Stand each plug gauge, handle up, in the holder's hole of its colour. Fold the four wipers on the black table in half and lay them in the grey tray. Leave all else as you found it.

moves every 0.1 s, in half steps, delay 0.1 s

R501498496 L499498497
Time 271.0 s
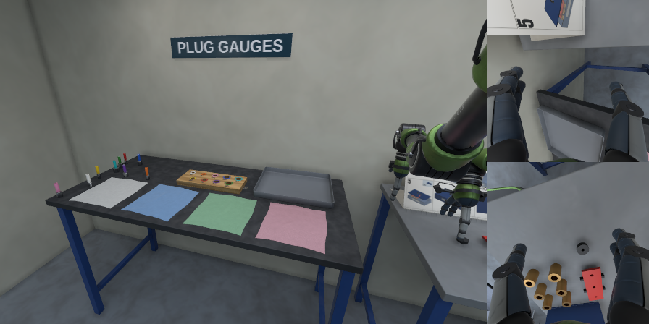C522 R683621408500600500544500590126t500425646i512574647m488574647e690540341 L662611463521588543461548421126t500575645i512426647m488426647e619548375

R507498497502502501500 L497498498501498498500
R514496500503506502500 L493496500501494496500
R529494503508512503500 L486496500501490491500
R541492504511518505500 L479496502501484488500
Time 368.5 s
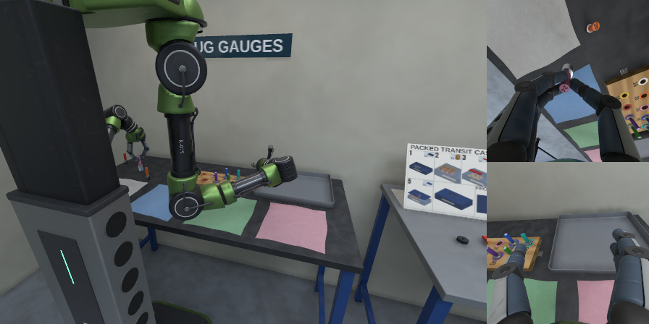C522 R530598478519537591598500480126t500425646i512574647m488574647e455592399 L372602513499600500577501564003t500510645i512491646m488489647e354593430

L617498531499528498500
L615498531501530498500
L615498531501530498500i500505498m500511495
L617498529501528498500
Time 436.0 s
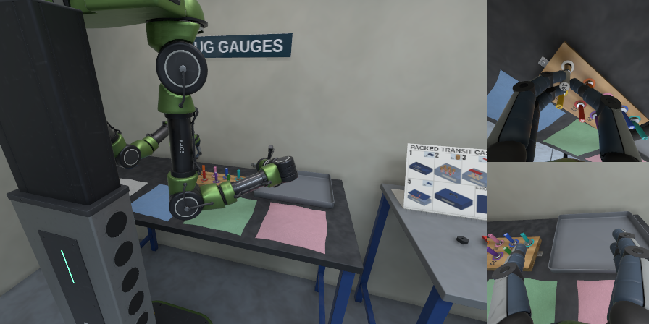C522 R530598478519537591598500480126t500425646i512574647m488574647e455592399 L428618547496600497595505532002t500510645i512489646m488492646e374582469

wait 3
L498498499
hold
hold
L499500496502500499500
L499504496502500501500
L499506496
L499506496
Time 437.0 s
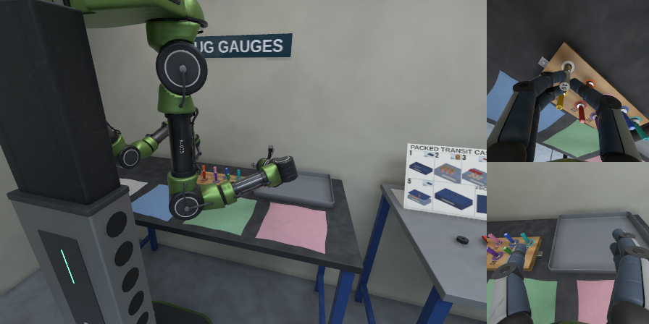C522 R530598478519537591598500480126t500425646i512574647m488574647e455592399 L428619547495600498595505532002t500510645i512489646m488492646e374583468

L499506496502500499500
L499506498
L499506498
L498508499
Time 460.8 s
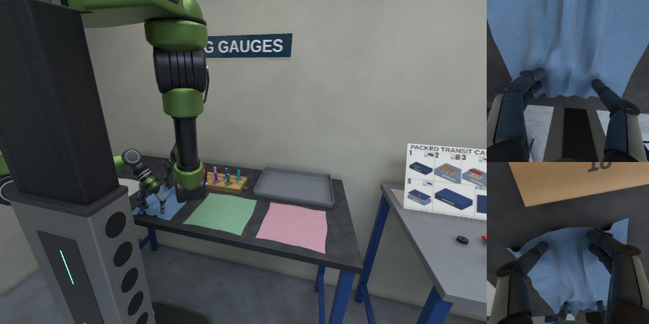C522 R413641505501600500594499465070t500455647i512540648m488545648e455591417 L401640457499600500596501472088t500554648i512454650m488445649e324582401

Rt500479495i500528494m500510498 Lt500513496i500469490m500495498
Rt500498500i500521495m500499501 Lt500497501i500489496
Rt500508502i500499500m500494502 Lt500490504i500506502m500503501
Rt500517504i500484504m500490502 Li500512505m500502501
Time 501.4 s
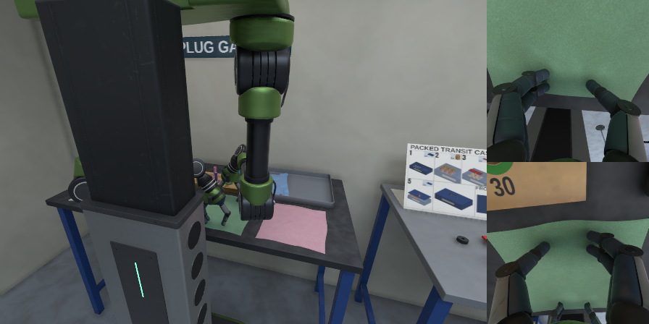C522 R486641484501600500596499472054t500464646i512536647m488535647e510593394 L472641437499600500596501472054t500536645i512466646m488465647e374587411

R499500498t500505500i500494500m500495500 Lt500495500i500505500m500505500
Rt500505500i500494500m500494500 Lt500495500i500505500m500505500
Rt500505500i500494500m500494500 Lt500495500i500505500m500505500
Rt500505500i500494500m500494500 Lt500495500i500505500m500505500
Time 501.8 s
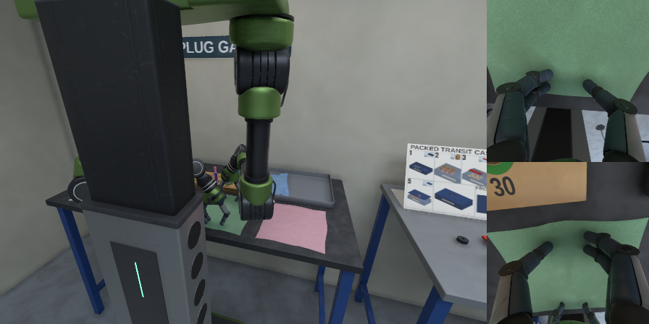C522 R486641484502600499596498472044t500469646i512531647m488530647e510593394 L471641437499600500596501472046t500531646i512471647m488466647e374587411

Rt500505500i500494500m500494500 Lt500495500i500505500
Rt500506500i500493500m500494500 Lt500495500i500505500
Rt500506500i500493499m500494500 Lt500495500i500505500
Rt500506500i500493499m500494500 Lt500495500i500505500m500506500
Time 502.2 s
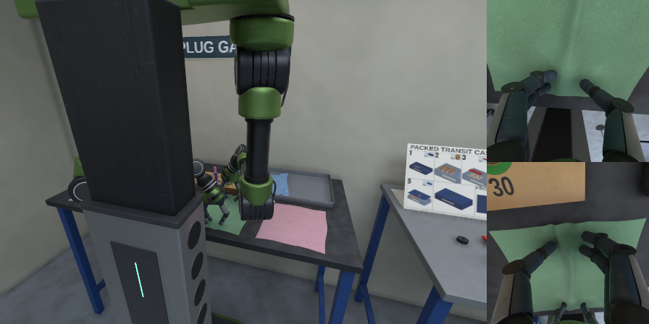C522 R486641484502600499596498472034t500474646i512528648m488523647e510593394 L471641437499600500596501472038t500526646i512476647m488467647e374587411

Rt500506500i500498499m500494500 Lt500495500i500505500m500501500
Rt500506500m500494500 Lt500494500i500505500
Rt500506500m500494500 Lt500494500i500505500
Rt500506500m500493500 Lt500494500i500505500
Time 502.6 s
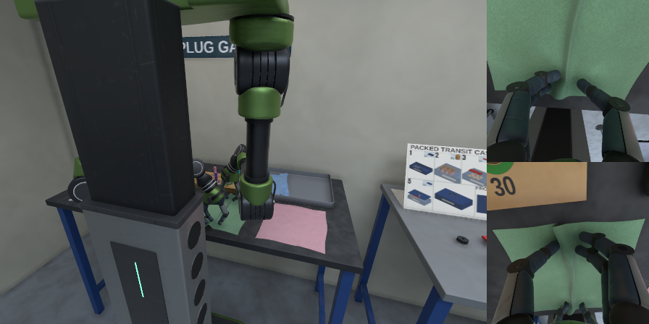C522 R486641484502600500596498472024t500480646i512525647m488517647e510593394 L471641437500600500596500472031t500522646i512482647m488467647e374587411

Rt500507499m500493499 Lt500494500i500505500
Rt500507499m500492499 Lt500493499i500505500
Rt500506500m500497499 Lt500498499i500505500
Rt500505500 Li500505500
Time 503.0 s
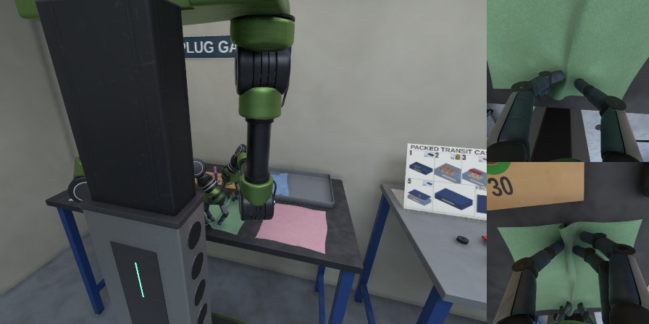C522 R486641484502600499596498472016t500487645i512526647m488514648e510593394 L472641437500600500596500472023t500517646i512487647m488467647e374587411

Rt500505500 Li500505500
Rt500506500 Li500506500
Rt500506500 Li500506500
Rt500506500 Li500506499
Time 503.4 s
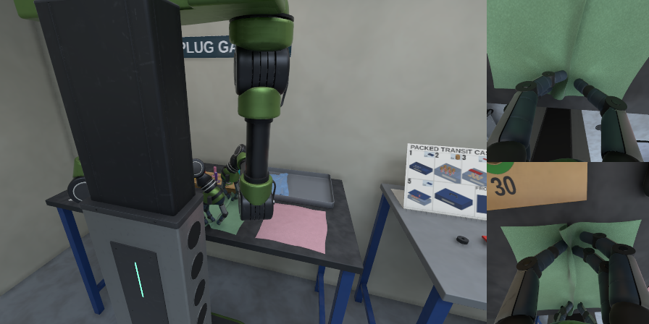C522 R486641484502600499596498472011t500491646i512526647m488513647e510593394 L471641437500600500596500472021t500518645i512491647m488468647e374587411

Rt500504498i500497499m500496499 Lt500497499i500503498m500503499
Rt500506497i500494499m500493498 Lt500494498i500505497m500506499
Rt500507496i500493499m500493498 Lt500493498i500505497m500506499
Rm500494498 Lt500499501i500502501m500503501
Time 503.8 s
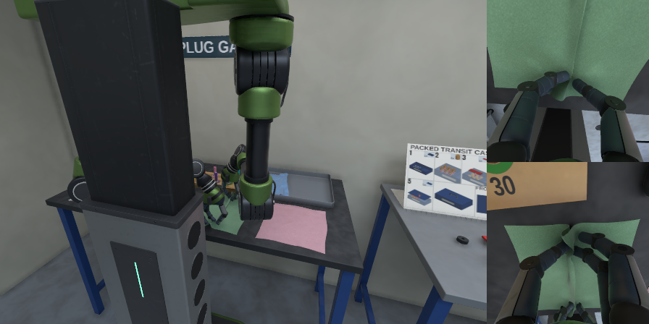C522 R486641484502600499596498472003t500496645i512523646m488510646e510593394 L471641437499600500596501472015t500514644i512494646m488469646e374587411

L502500499t500499501i500502501m500504500
Lt500498501i500502501m500505500
Ri500499500m500494498 Li500504501
R500500500 Lt500496500i500504500m500505500
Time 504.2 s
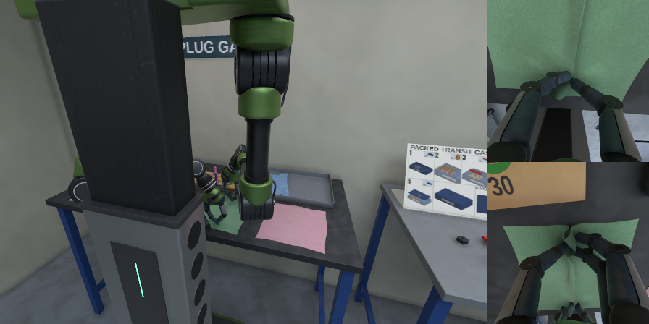C522 R486641484502600499596498472001t500497644i512519646m488510646e510593394 L471641437499600500596501472011t500512645i512496647m488472647e374587411

Lt500496500i500502500m500505500
Lt500496500i500501499m500505500
Lt500495500m500505500
Lt500495500i500501499m500505500
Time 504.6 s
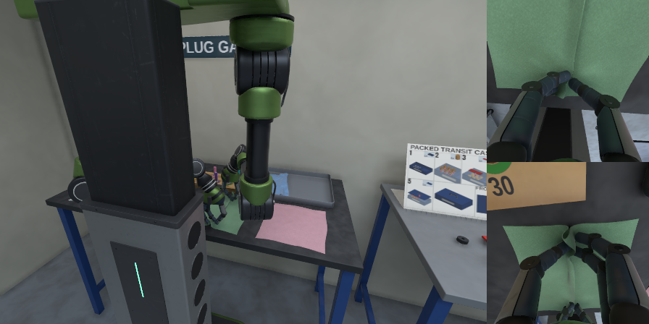C522 R486641484502600499596498472001t500497644i512519646m488510646e510593394 L472641437500600500596501472005t500509646i512496647m488478647e374587411

Lt500494500m500505500
Lt500494499m500505500
Lt500499499m500505500
Lm500505500
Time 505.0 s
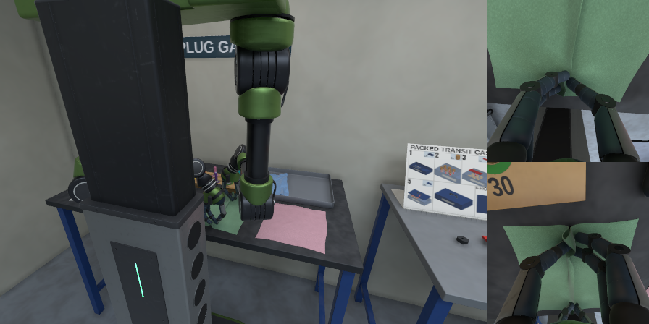C522 R486641484502600499596498472001t500497644i512519646m488510646e510593394 L472641437500600500596500472000t500506647i512494648m488483647e374587411

Lm500505500
Li500502499m500505500
Lm500505500
Lm500506500
Lm500506500
Li500501500m500507499
Lt500496499i500503499m500504498
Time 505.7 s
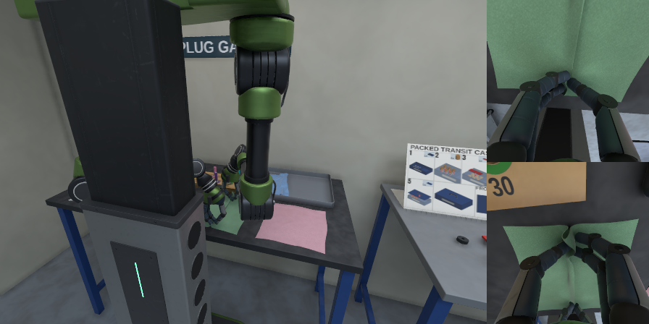C522 R486641484502600499596498472001t500497644i512519646m488510646e510593394 L471641437500600500596501472000t500507646i512495647m488489648e374587411

Lt500493497i500506498m500506497
Lt500492497m500506497
hold
hold
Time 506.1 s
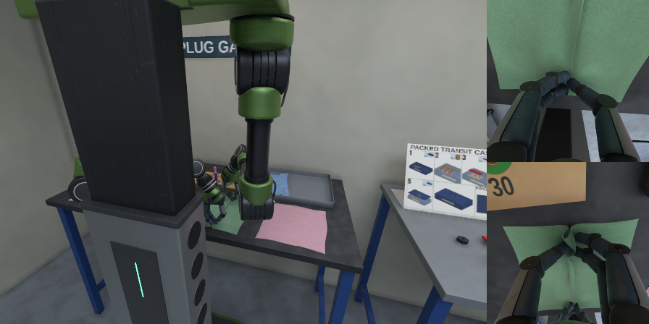C522 R486641484502600499596498472001t500497644i512519646m488510646e510593394 L472641437500600500596500472000t500506646i512495647m488493646e374587411

Li500507497
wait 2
L499492498
L499482498
L499482498
hold
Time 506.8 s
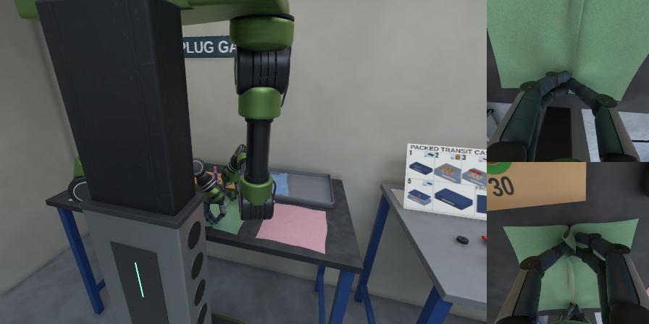C522 R486641484502600499596498472001t500497644i512519646m488510646e510593394 L472640437500600500596500472000t500506646i512495647m488493646e374587411

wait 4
L501500498
hold
L502500499
L502500499
hold
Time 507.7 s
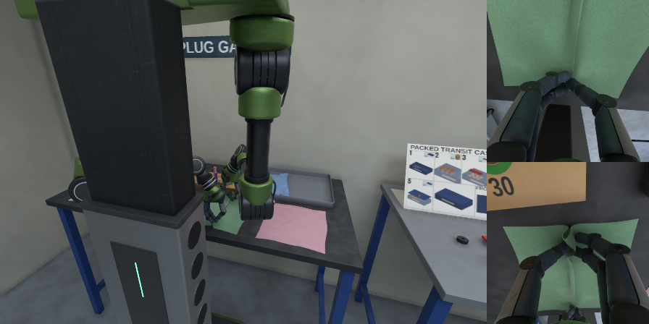C522 R486641484502600499596498472001t500497644i512519646m488510646e510593394 L472638437500600500596501472000t500506646i512495647m488493646e375587411

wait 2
L498498499t500500499i500500499m500498500
L498496499t500514500i500487500m500486501
L498494501t500518500i500480500m500479501
Lt500522500i500481500m500479501
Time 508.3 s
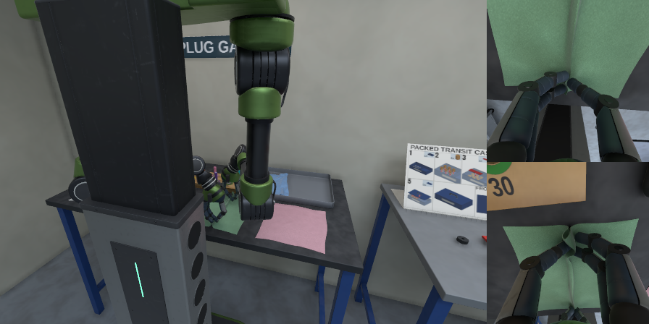C522 R486641484502600499596498472001t500497644i512519646m488510646e510593394 L472638437500600500596501472006t500511645i512490647m488487646e375587411

L498496501t500516500i500484500
L500502500
L499508498i500494500
L499512498
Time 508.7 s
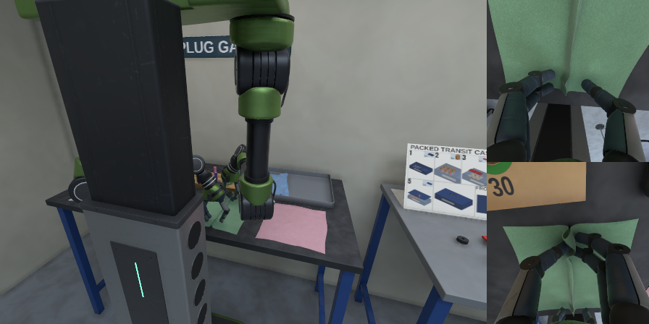C522 R486641484502600499596498472001t500497644i512519646m488510646e510593394 L472638437500600500596501472042t500530645i512472647m488470647e375587411

L499512498
L499512498
L499510498
L499508498
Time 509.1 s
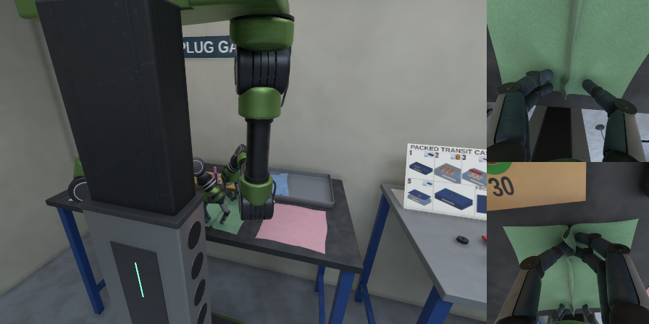C522 R486641484502600499596498472001t500497644i512519646m488510646e510593394 L472640437500600500596501472044t500531645i512470647m488470647e375587411

L500506500
hold
hold
Lt500496500i500505500m500505500
Lt500495500
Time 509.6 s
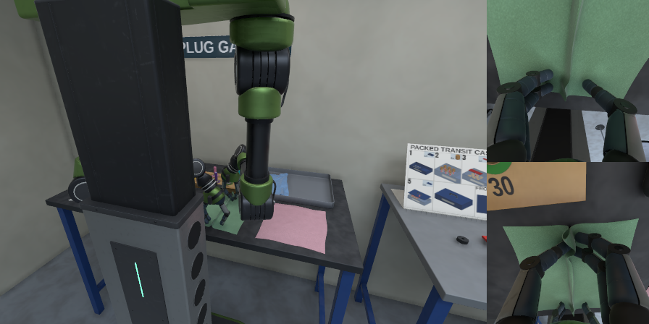C522 R486641484502600499596498472001t500497644i512519646m488510646e510593394 L471641437499600500596501472044t500531645i512470647m488470647e375587411

Li500505500
Lt500495500i500505500m500506500
Lt500495500i500505500
Lt500495500i500505500m500501500
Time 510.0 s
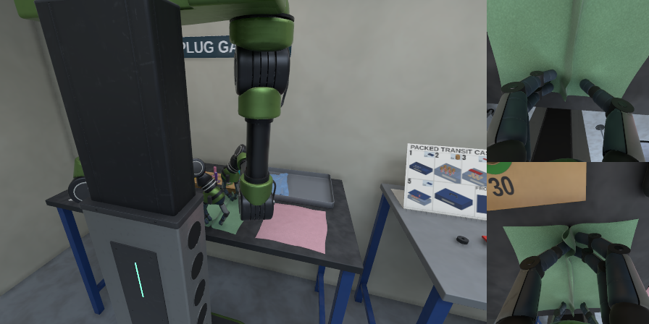C522 R486641484502600499596498472001t500497644i512519646m488510646e510593394 L471641437499600500596501472036t500526646i512476647m488471647e375587411

Lt500495500i500505500
Lt500495500i500505500
Lt500494500i500505500
Lt500494500i500505500
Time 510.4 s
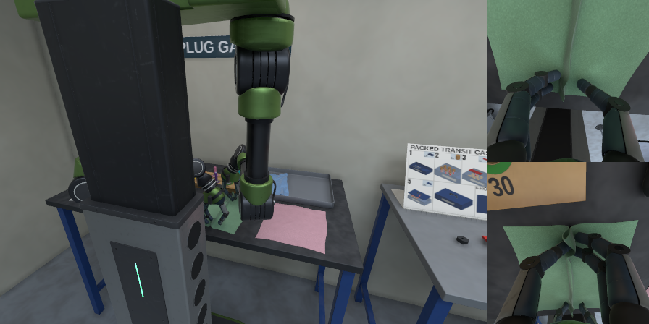C522 R486641484502600499596498472001t500497644i512519646m488510646e510593394 L472641437499600500596501472029t500522646i512482647m488470647e375587411

Lt500494500i500505500
Lt500493500i500505500
Lt500498499i500506499
Li500506500
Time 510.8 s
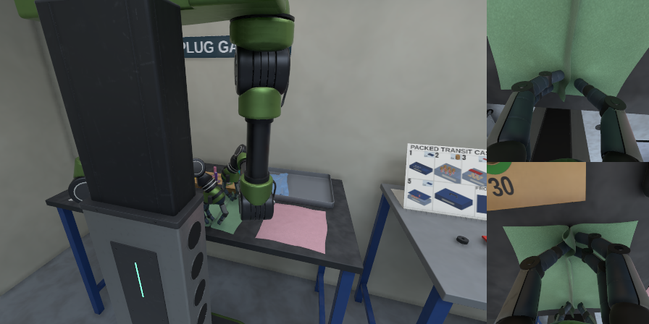C522 R486641484502600499596498472001t500497644i512519646m488510646e510593394 L472641437500600500596500472022t500518647i512487647m488470647e375587411

Li500505500
Li500505500
L499502498i500506500
Li500506500
Lt500499500i500502499m500501500
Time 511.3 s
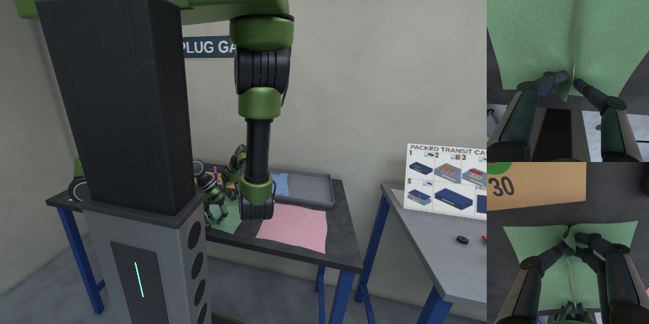C522 R486641484502600499596498472001t500497644i512519646m488510646e510593394 L471641438499600500596501472018t500517645i512492647m488472647e375587411

Lt500496499i500505498m500504499
Lt500497500i500503499m500504500
Lt500496501i500502500m500505500
Lt500497501m500505500
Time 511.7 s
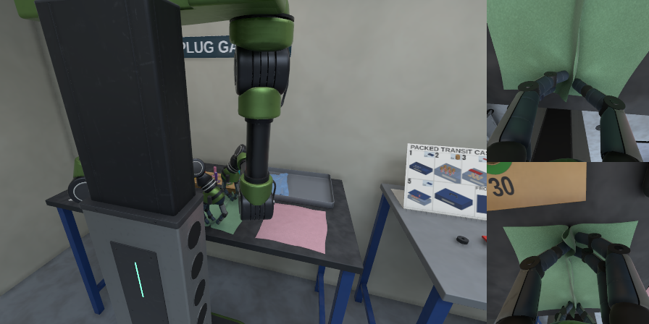C522 R486641484502600499596498472001t500497644i512519646m488510646e510593394 L471641438499600501596501472014t500514645i512493647m488474647e374587411

Lt500496500m500505500
Lt500494500m500505500
Lt500494500i500502499m500505500
Lt500495500m500505500
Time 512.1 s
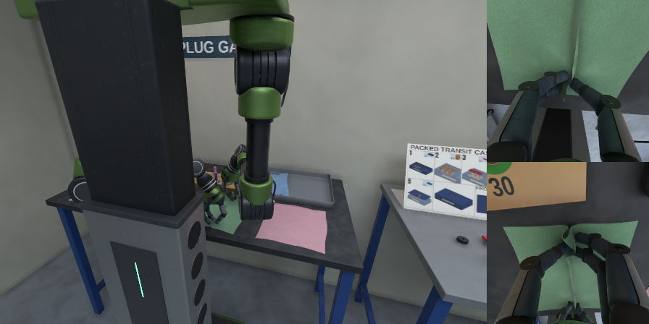C522 R486641484502600499596498472001t500497644i512519646m488510646e510593394 L471641437499600501596501472007t500510646i512492648m488479647e374587411

Lt500494500m500506500
Lt500494499
Lt500499499m500506499
Lm500506499
